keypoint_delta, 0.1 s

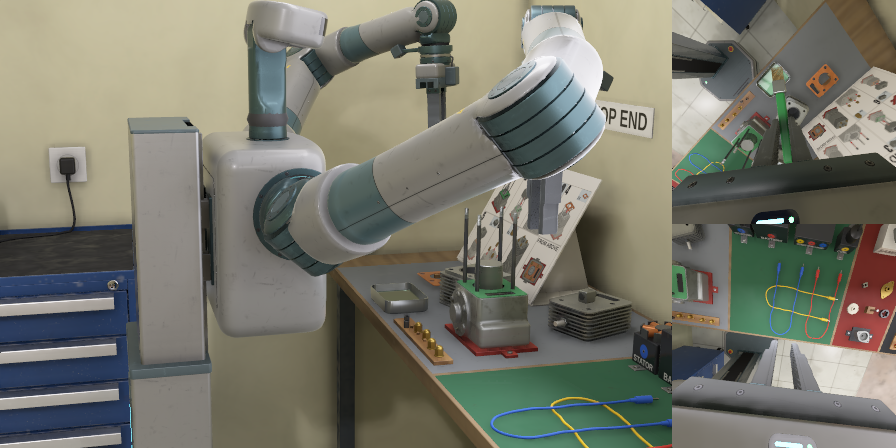R 286 260 1242, 0 100 0, 22 0 -97, 24. L 209 228 1874, 4 100 -3, 39 1 92, 17. Base. Camera 1428, 0 21 98, 100 0 0

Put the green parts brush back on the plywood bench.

R500500500500500500500500500 L484502584459499495487500522 B500500500
